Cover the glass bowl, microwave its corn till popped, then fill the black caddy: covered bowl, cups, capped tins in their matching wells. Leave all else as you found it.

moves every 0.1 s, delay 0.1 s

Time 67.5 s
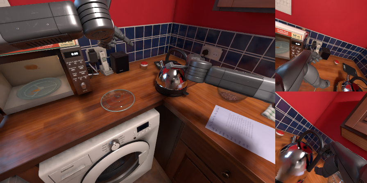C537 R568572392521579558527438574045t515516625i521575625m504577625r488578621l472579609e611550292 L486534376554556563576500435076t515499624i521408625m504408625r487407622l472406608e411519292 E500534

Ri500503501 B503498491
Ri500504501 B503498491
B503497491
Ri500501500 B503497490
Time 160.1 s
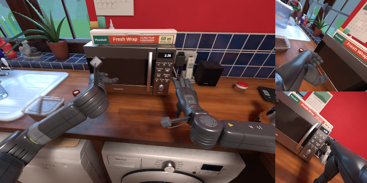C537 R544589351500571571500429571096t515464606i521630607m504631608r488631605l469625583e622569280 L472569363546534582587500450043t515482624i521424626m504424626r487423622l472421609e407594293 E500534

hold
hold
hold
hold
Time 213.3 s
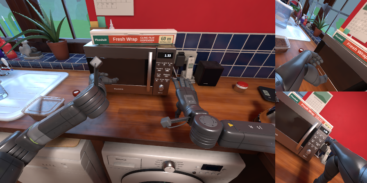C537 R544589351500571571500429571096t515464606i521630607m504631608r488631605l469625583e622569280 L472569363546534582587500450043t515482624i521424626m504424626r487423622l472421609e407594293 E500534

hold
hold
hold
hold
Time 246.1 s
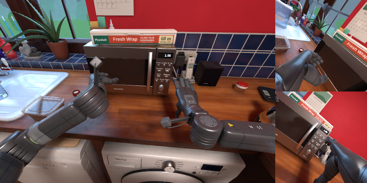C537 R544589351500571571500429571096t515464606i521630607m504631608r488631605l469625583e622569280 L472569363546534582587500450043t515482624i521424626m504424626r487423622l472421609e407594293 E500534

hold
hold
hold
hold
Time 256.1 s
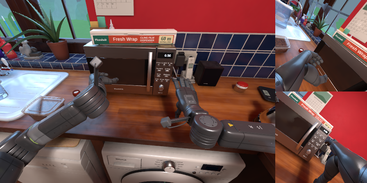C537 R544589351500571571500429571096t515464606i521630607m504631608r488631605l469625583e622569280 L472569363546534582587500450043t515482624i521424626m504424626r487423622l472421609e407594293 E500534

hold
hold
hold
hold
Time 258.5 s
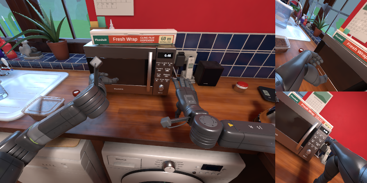C537 R544589351500571571500429571096t515464606i521630607m504631608r488631605l469625583e622569280 L472569363546534582587500450043t515482624i521424626m504424626r487423622l472421609e407594293 E500534

hold
hold
hold
hold
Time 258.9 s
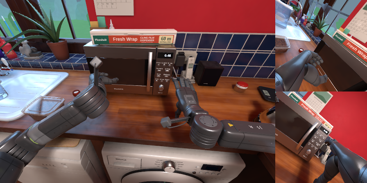C537 R544589351500571571500429571096t515464606i521630607m504631608r488631605l469625583e622569280 L472569363546534582587500450043t515482624i521424626m504424626r487423622l472421609e407594293 E500534

hold
hold
hold
hold
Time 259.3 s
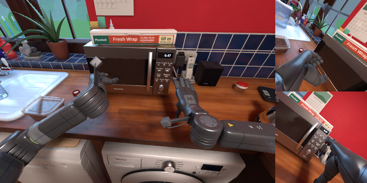C537 R544589351500571571500429571096t515464606i521630607m504631608r488631605l469625583e622569280 L472569363546534582587500450043t515482624i521424626m504424626r487423622l472421609e407594293 E500534

hold
hold
hold
hold
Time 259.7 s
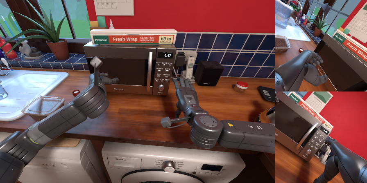C537 R544589351500571571500429571096t515464606i521630607m504631608r488631605l469625583e622569280 L472569363546534582587500450043t515482624i521424626m504424626r487423622l472421609e407594293 E500534

hold
hold
hold
hold
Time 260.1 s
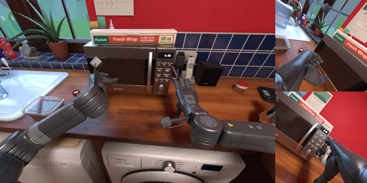C537 R544589351500571571500429571096t515464606i521630607m504631608r488631605l469625583e622569280 L472569363546534582587500450043t515482624i521424626m504424626r487423622l472421609e407594293 E500534

hold
hold
hold
hold
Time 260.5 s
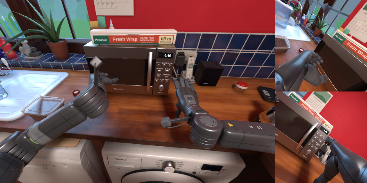C537 R544589351500571571500429571096t515464606i521630607m504631608r488631605l469625583e622569280 L472569363546534582587500450043t515482624i521424626m504424626r487423622l472421609e407594293 E500534

hold
hold
hold
hold
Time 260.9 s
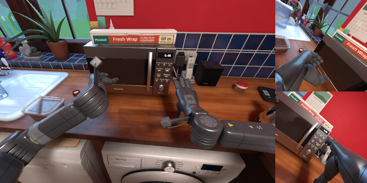C537 R544589351500571571500429571096t515464606i521630607m504631608r488631605l469625583e622569280 L472569363546534582587500450043t515482624i521424626m504424626r487423622l472421609e407594293 E500534

hold
hold
hold
hold
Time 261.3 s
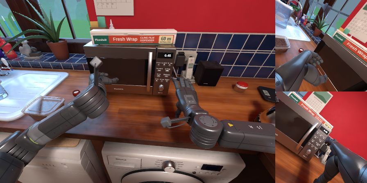C537 R544589351500571571500429571096t515464606i521630607m504631608r488631605l469625583e622569280 L472569363546534582587500450043t515482624i521424626m504424626r487423622l472421609e407594293 E500534

hold
hold
hold
hold
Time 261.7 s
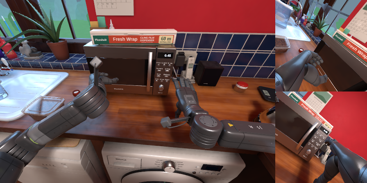C537 R544589351500571571500429571096t515464606i521630607m504631608r488631605l469625583e622569280 L472569363546534582587500450043t515482624i521424626m504424626r487423622l472421609e407594293 E500534

hold
hold
hold
hold
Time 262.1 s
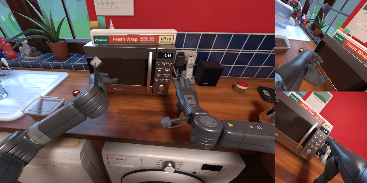C537 R544589351500571571500429571096t515464606i521630607m504631608r488631605l469625583e622569280 L472569363546534582587500450043t515482624i521424626m504424626r487423622l472421609e407594293 E500534

hold
hold
hold
hold
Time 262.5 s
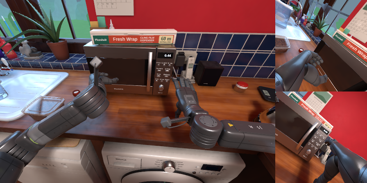C537 R544589351500571571500429571096t515464606i521630607m504631608r488631605l469625583e622569280 L472569363546534582587500450043t515482624i521424626m504424626r487423622l472421609e407594293 E500534

hold
hold
hold
hold
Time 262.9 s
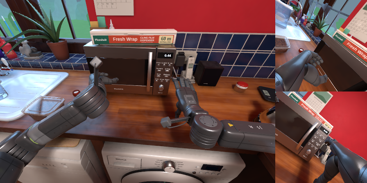C537 R544589351500571571500429571096t515464606i521630607m504631608r488631605l469625583e622569280 L472569363546534582587500450043t515482624i521424626m504424626r487423622l472421609e407594293 E500534

hold
hold
hold
hold
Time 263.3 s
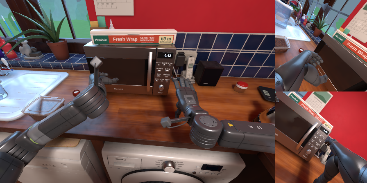C537 R544589351500571571500429571096t515464606i521630607m504631608r488631605l469625583e622569280 L472569363546534582587500450043t515482624i521424626m504424626r487423622l472421609e407594293 E500534

hold
hold
hold
hold
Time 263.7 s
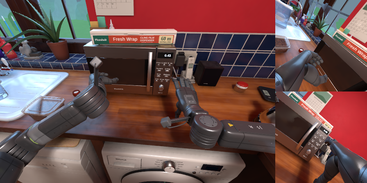C537 R544589351500571571500429571096t515464606i521630607m504631608r488631605l469625583e622569280 L472569363546534582587500450043t515482624i521424626m504424626r487423622l472421609e407594293 E500534

hold
hold
hold
hold
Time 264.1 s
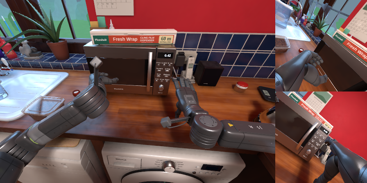C537 R544589351500571571500429571096t515464606i521630607m504631608r488631605l469625583e622569280 L472569363546534582587500450043t515482624i521424626m504424626r487423622l472421609e407594293 E500534

hold
hold
hold
hold
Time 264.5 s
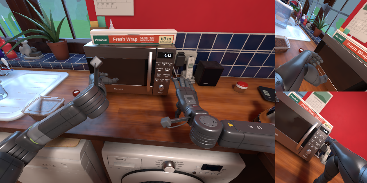C537 R544589351500571571500429571096t515464606i521630607m504631608r488631605l469625583e622569280 L472569363546534582587500450043t515482624i521424626m504424626r487423622l472421609e407594293 E500534

hold
hold
hold
hold
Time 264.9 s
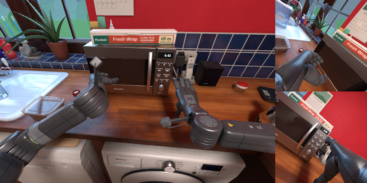C537 R544589351500571571500429571096t515464606i521630607m504631608r488631605l469625583e622569280 L472569363546534582587500450043t515482624i521424626m504424626r487423622l472421609e407594293 E500534

hold
hold
hold
hold
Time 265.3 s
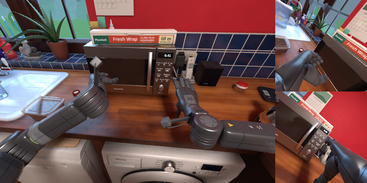C537 R544589351500571571500429571096t515464606i521630607m504631608r488631605l469625583e622569280 L472569363546534582587500450043t515482624i521424626m504424626r487423622l472421609e407594293 E500534

hold
hold
hold
hold
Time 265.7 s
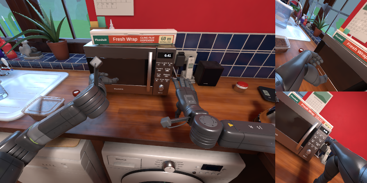C537 R544589351500571571500429571096t515464606i521630607m504631608r488631605l469625583e622569280 L472569363546534582587500450043t515482624i521424626m504424626r487423622l472421609e407594293 E500534

hold
hold
hold
hold
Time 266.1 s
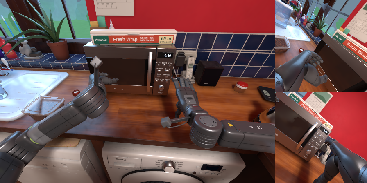C537 R544589351500571571500429571096t515464606i521630607m504631608r488631605l469625583e622569280 L472569363546534582587500450043t515482624i521424626m504424626r487423622l472421609e407594293 E500534

hold
hold
hold
hold
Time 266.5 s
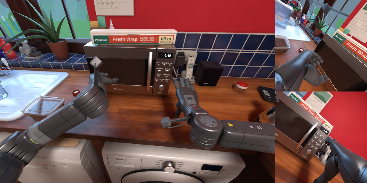C537 R544589351500571571500429571096t515464606i521630607m504631608r488631605l469625583e622569280 L472569363546534582587500450043t515482624i521424626m504424626r487423622l472421609e407594293 E500534

hold
hold
hold
hold
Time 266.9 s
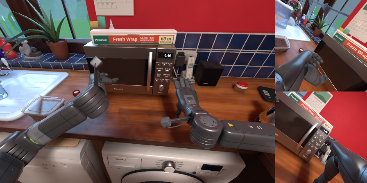C537 R544589351500571571500429571096t515464606i521630607m504631608r488631605l469625583e622569280 L472569363546534582587500450043t515482624i521424626m504424626r487423622l472421609e407594293 E500534

hold
hold
hold
hold
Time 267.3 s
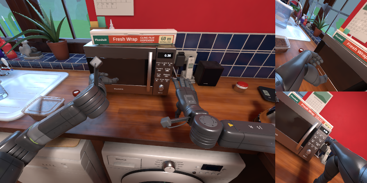C537 R544589351500571571500429571096t515464606i521630607m504631608r488631605l469625583e622569280 L472569363546534582587500450043t515482624i521424626m504424626r487423622l472421609e407594293 E500534

hold
hold
hold
hold
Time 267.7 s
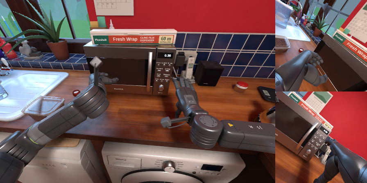C537 R544589351500571571500429571096t515464606i521630607m504631608r488631605l469625583e622569280 L472569363546534582587500450043t515482624i521424626m504424626r487423622l472421609e407594293 E500534

hold
hold
hold
hold
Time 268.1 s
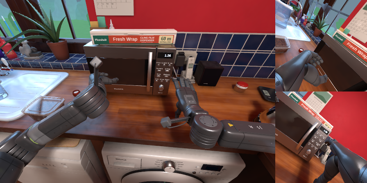C537 R544589351500571571500429571096t515464606i521630607m504631608r488631605l469625583e622569280 L472569363546534582587500450043t515482624i521424626m504424626r487423622l472421609e407594293 E500534

hold
hold
hold
hold
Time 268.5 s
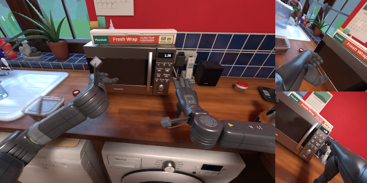C537 R544589351500571571500429571096t515464606i521630607m504631608r488631605l469625583e622569280 L472569363546534582587500450043t515482624i521424626m504424626r487423622l472421609e407594293 E500534

hold
hold
hold
hold
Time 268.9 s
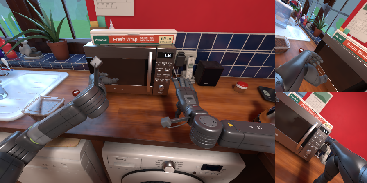C537 R544589351500571571500429571096t515464606i521630607m504631608r488631605l469625583e622569280 L472569363546534582587500450043t515482624i521424626m504424626r487423622l472421609e407594293 E500534

hold
hold
hold
hold
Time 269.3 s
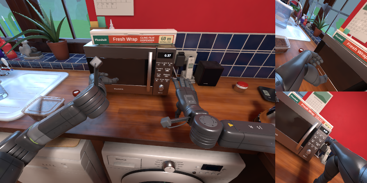C537 R544589351500571571500429571096t515464606i521630607m504631608r488631605l469625583e622569280 L472569363546534582587500450043t515482624i521424626m504424626r487423622l472421609e407594293 E500534

hold
hold
hold
hold
